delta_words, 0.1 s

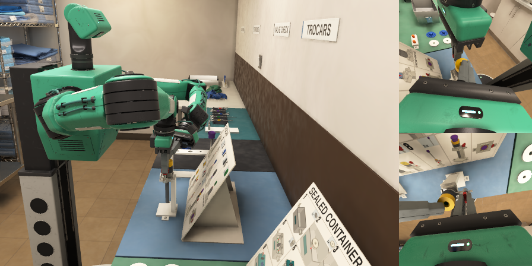R -102 437 961, 0 100 0, -3 0 -100, 7. L -98 413 1020, -46 48 -75, -85 1 52, 0. Base. Camera 623, 1 31 95, 100 -2 0

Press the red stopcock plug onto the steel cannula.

R down 10 close 7 L down 9 away 1 tipaway 1 B500500500
